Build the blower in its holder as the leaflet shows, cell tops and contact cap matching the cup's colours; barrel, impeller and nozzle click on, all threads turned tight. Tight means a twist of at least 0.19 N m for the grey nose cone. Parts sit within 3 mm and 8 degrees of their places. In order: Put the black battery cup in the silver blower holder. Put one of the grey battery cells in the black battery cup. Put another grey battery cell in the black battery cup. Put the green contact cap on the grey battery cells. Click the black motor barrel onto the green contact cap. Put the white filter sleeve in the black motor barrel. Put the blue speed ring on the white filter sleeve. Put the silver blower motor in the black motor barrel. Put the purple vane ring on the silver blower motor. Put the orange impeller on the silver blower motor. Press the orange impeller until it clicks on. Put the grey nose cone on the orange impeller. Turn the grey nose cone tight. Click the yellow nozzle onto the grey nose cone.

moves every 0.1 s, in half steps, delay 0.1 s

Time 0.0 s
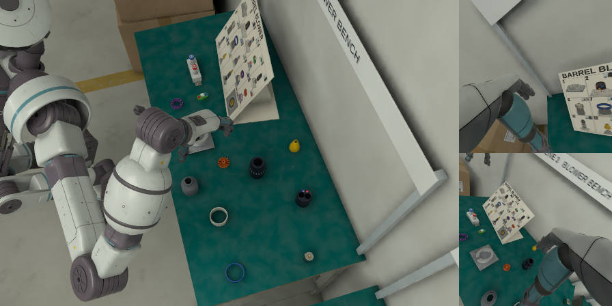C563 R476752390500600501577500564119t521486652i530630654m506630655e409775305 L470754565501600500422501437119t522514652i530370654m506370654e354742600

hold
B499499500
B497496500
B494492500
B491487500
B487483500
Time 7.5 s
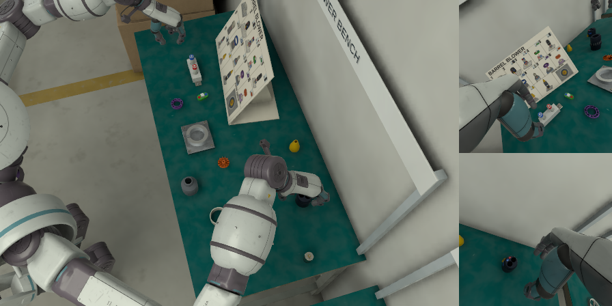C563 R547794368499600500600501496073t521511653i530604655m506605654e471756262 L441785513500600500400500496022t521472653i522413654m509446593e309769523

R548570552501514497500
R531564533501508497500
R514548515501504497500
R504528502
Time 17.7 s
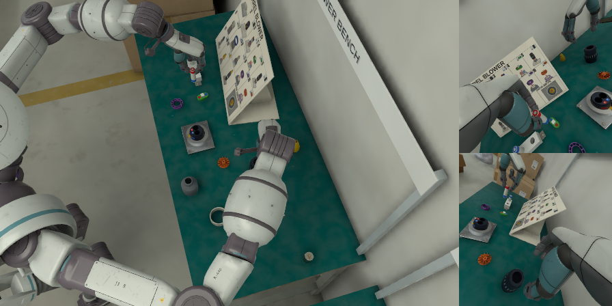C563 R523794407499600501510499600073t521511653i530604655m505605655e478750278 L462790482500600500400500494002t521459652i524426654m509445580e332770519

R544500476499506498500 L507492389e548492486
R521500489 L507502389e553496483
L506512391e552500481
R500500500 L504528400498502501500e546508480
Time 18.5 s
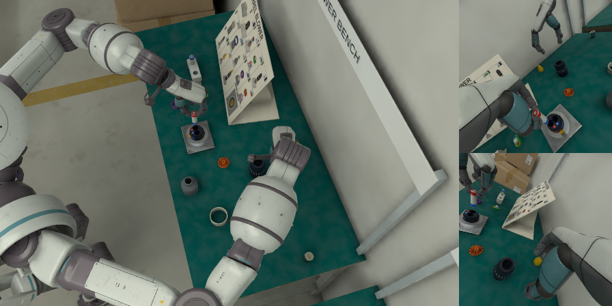C563 R532794402500600500514500599073t521511653i530604655m505605655e478751277 L464798443500600500400500495003t521459652i524426654m509444578e350771512

L499512498
hold
L501500502
hold
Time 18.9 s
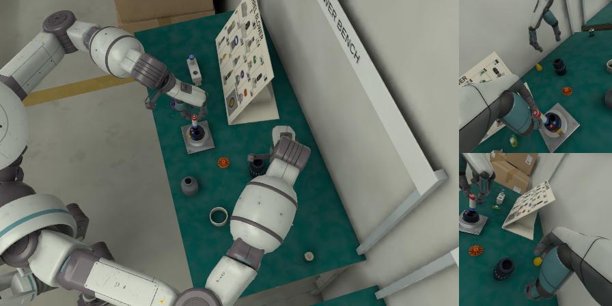C563 R531794402500600500514500599073t521511653i530604655m505605655e478751277 L464800442500600500400500495003t521459652i524426654m509444578e350774512

hold
hold
R500500500 L497510499502500496500
L496518500501500494500
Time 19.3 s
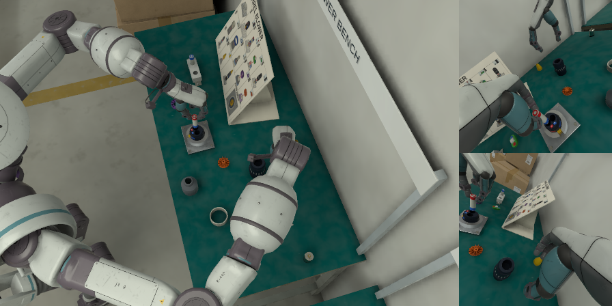C563 R532794402500600500514500599073t521511653i530604655m505605655e478751277 L464800443500600500400500495003t521459652i524426654m509444578e350774512

L496518500
L498512501
L500510500
L500512500
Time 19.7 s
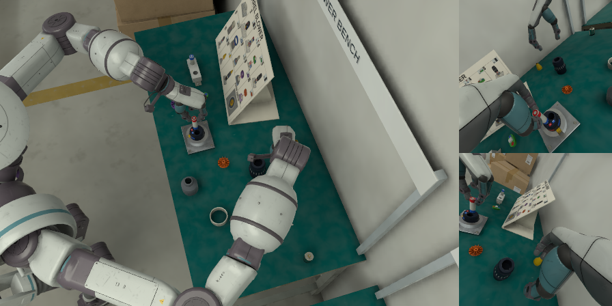C563 R532794403500600500514500599073t521511653i530604655m505605655e478751277 L463804443502600500400502495003t521459652i524426654m509444578e349776513

L500524500
L500536500e494514502
L500540500e494514502
L500536500
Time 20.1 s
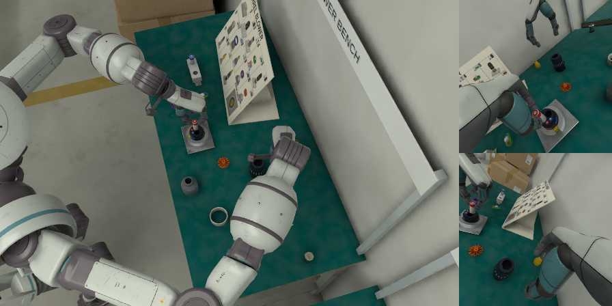C563 R532794402500600500514500599073t521511653i530604655m505605655e478751277 L463810443502600500400502495003t521459652i524426654m509444578e348779513

L500524500
hold
hold
hold
Lt501494499i501506499
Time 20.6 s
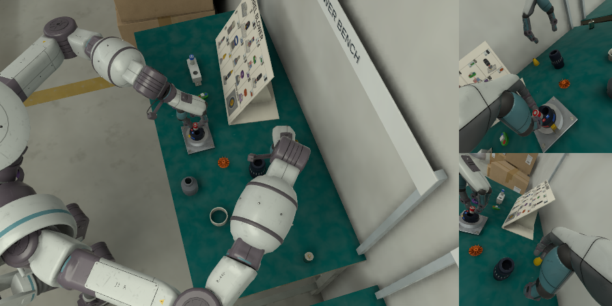C563 R532794402500600500514500599073t521511653i530604655m505605655e478751277 L463814443502600500400502495003t521459653i524425654m509444578e347781513

Lt500498500i500502500
Lt500501500i500499500
hold
L500502500t500501499
Lt500501500i500499500
Lt500503500i499497500
L500496500t500507501i499492500m500502503
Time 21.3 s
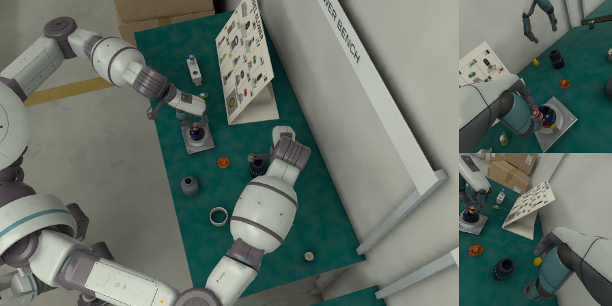C563 R532794402500600500514500599073t521511653i530604655m505605655e478751277 L463814443502600500400502495006t521461652i524424654m509444578e347781513

L500478500t500511500i498489500m500500505
L501458502t500509500i499491500m500500508
L500444507m500502509
L499438520500498500500m500501509
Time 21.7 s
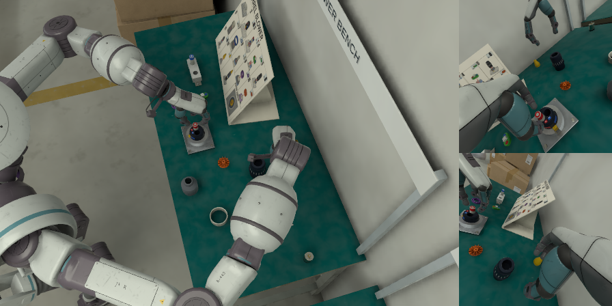C563 R532794403500600500514500599073t521511653i530604655m505605655e478751277 L463809443502600500400502495021t521470653i522413655m509444583e348779513

L496440550500496500500m500501505e478462514
L493448578500496500500m500500503e461466518
L491460596500494500500m500500502e453478519
L490472606498492501500e450486518
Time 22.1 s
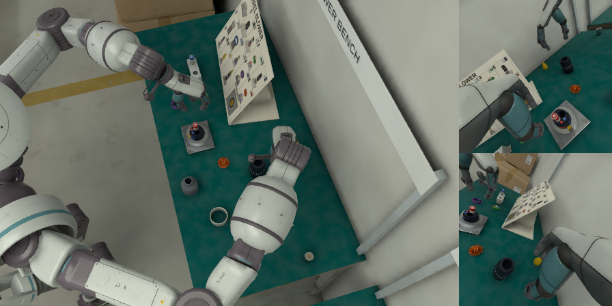C563 R532794402500600500514500599073t521511653i530604655m505605655e478751277 L463797453502600500400502493022t521472653i522412655m509446591e344772515

L491482608499492503500e451492517
L491486608501492502500e456494514
L491494608501492502500e454498513
L491500608500492500500e457500511
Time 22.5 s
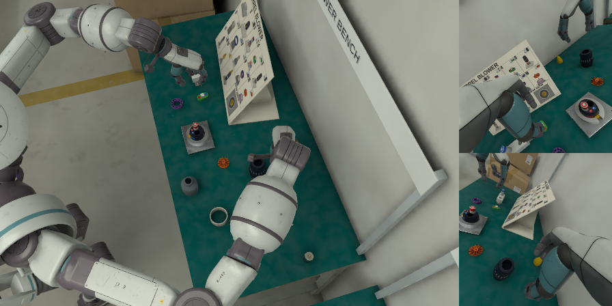C563 R532794402500600500514500599073t521511653i530604655m505605655e478751277 L461792475501600500401501487023t521472653i522412655m509446593e333770519

L492504610500492500500e465502508
L489510609501492502500e467504507
L491516608501494502500e468506506
L492524605500494500500e474508505
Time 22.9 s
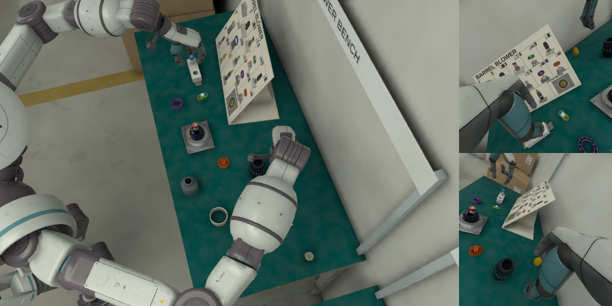C563 R531794402500600500514500599073t521511653i530604655m505605655e478751277 L458793499500600500402500481023t521472653i522412655m509446593e325771521

L493538593500494500500e476514503
L493546578502494499500
L495548548
L497542521
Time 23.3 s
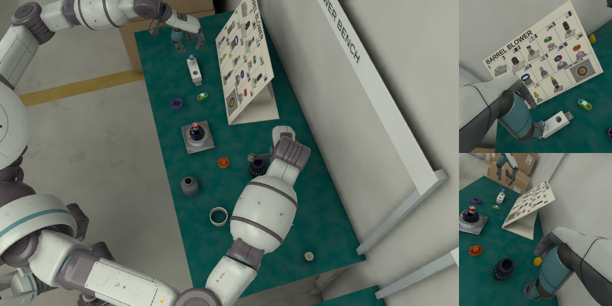C563 R532794402500600500514500599073t521511653i530604655m505605655e478751277 L457800519500600499403500477023t521472653i522412655m509446593e320773521

L499528506
L500512500
hold
hold
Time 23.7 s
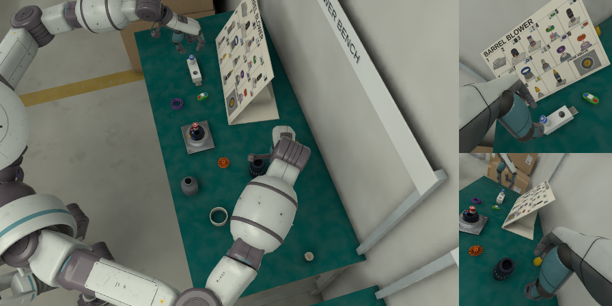C563 R532794402500600500514500599073t521511653i530604655m505605655e478751277 L456807522500600500403500477023t521472653i522412655m509446593e319776521

hold
L500514500t500498500i500503500
L500528500t500496500i500504500
L500538500i500504500
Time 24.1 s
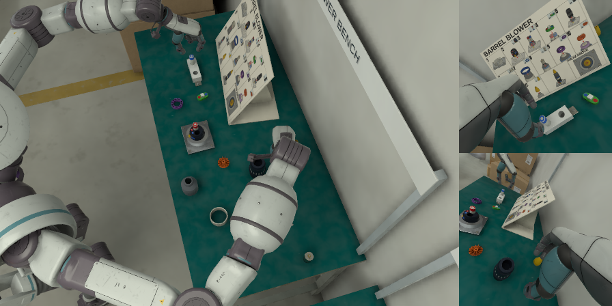C563 R532794402500600500514500599073t521511653i530604655m505605655e478751277 L456807522501600500403501477022t521472653i522412655m509446593e319777521

L500538500t500497500i500504500
L500532500t500497500i500504500e497508499
L500522500i500504500
Lt500497500i500504500
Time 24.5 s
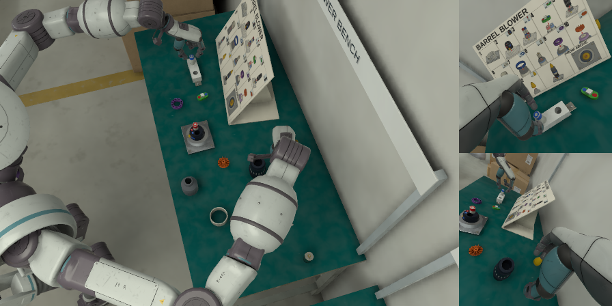C563 R532794403500600500514500599073t521511653i530604655m505605655e478751277 L457815522500600500403500477015t521468653i523417655m509446593e318780521

Lt500497500i500504500
L500500500t500497500i500504500
Lt500497500i501505500
Lt500497500i501505500
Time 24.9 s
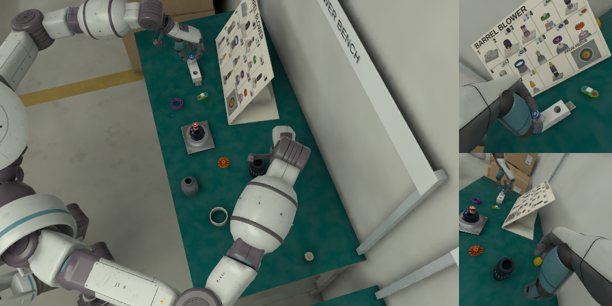C563 R532794402500600500514500599073t521511653i530604655m505605655e478751277 L457817522500600500403500477010t521465653i523422655m509446593e318780521

Lt500497500i501505500
Lt500497500i500505500
Lt500501500i500501500
L500498500t500497499i500504498m500500499
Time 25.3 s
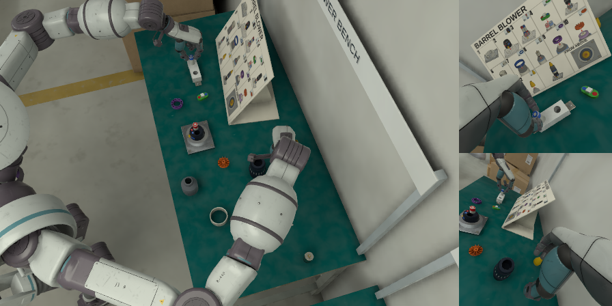C563 R532794402500600500514500599073t521511653i530604655m505605655e478751277 L457817522500600500403500477005t521462653i524426655m509446593e318780521

L500492500t500493498i501507497m500500496
L500474500t501491498i501508497
L500456500t501491498m500500496
L501444497m500500496
